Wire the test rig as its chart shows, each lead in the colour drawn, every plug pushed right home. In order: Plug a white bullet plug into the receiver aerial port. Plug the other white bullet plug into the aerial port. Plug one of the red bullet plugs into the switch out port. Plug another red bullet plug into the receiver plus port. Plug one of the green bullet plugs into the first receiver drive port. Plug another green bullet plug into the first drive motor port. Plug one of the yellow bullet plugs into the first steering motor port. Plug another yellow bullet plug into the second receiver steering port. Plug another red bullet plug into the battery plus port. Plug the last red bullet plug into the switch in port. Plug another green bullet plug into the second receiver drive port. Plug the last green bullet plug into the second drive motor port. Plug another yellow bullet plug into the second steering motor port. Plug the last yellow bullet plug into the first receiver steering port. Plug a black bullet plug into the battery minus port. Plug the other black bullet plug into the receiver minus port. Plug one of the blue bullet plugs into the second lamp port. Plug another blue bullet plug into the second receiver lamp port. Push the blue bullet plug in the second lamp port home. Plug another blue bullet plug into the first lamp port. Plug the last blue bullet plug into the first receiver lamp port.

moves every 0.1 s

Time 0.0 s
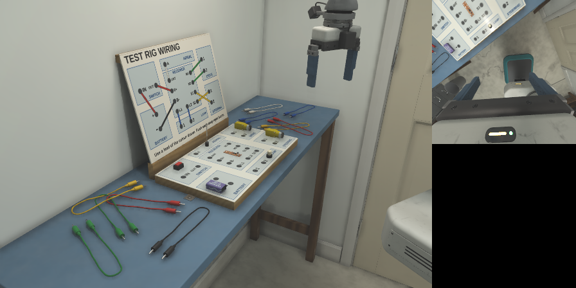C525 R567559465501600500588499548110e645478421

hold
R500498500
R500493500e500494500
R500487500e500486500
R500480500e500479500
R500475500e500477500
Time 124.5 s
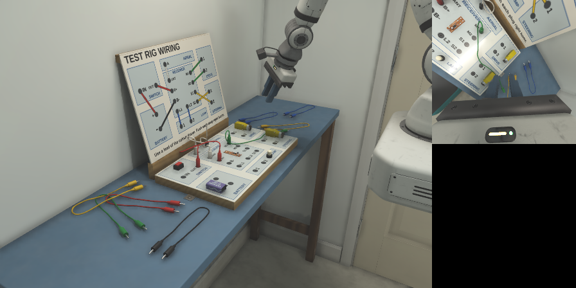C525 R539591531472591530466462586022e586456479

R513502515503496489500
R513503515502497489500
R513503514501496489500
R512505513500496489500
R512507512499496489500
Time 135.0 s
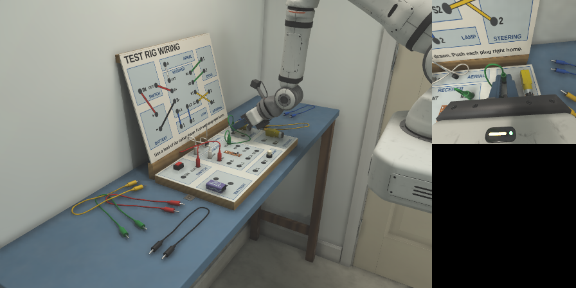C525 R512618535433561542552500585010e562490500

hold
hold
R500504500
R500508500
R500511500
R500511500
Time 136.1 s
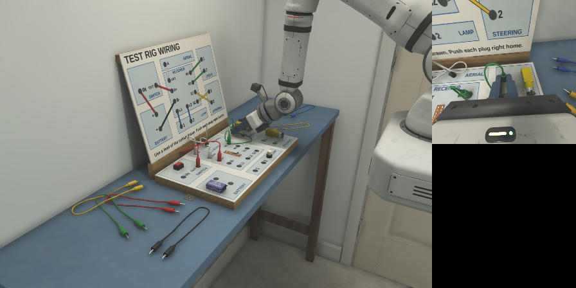C525 R512621535432561542553500585010e561493501

hold
hold
R501498500500500500514
R501498500500500501511
hold
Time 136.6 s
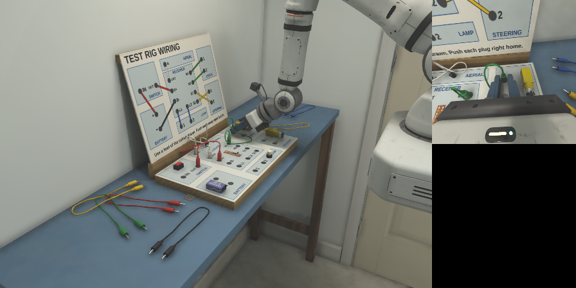C525 R512620535432561542553500585020e561492501

R501499499500500500500
hold
hold
R504496498
R510488494
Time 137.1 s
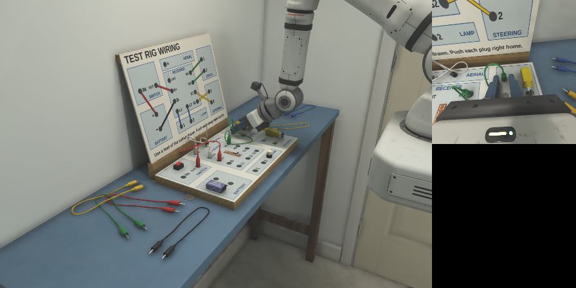C525 R513619534433561542553500585021e561492501

R518477489
R524465485
R524456485501499500500
R517449487503499500500
R504449487505496498500
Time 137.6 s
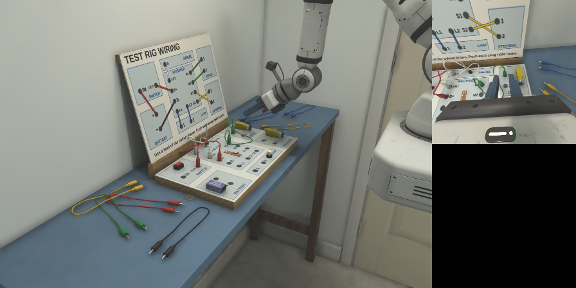C525 R523599528433560543552498586021e571474494

R489451482506492495500
R480461479506490493500
R480475480504490493500
R482487483503491493500
R483491485503492493500
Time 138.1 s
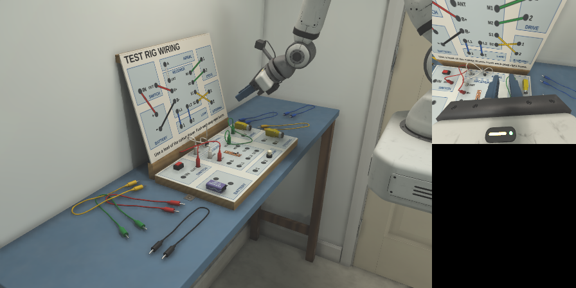C525 R514585519433565537537485592021e577460478

R483492484503492492500
R484494484502492492500
R485496485502492493500
R484497485502492493500
R484497484502492493500
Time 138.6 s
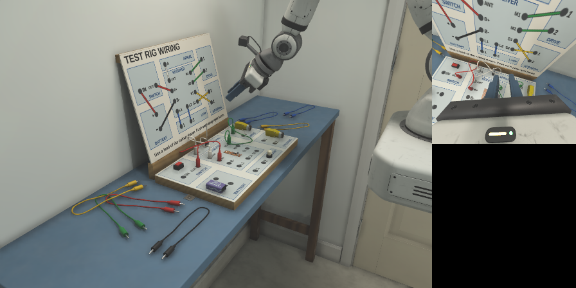C525 R506583511438572531521478595021e576457470

R484498484502492492500
R485499485502493492500
R484499485502493492500
R484499484502492493500
R484499484502492493500
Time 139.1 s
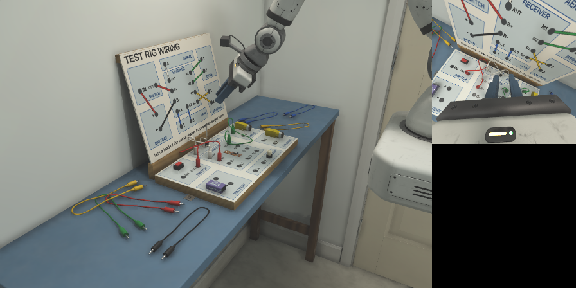C525 R498582503444579526505472596021e573456465

R484500484502492492500
R483500484502492492500
R484501484502492492500
R484501483501492492500
R484500483501492492500
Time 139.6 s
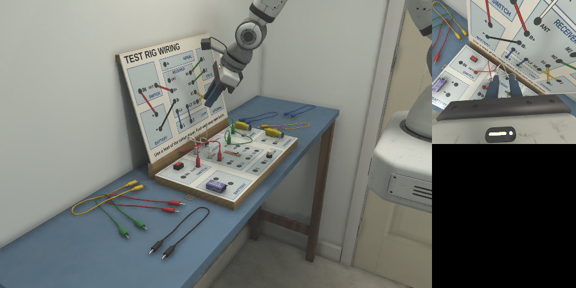C525 R490582496453586521488470595021e569457461

R483500483502492493500
R483500483502492493500
R483500483502492492500
R483500482502492492500
R483500482502492492500
